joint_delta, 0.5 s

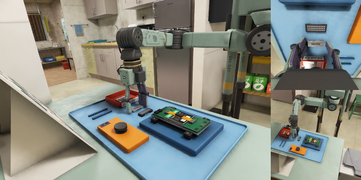R joints 87 92 -83 101 93 -96 -73, 634 -307 25, 0 0 -100, 100 -6 0, 62. Torso joints 598. Base. Camera 1028 107 290, -65 -68 -34, -70 71 -9

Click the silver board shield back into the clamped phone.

R500500500500499500500481 B500500500
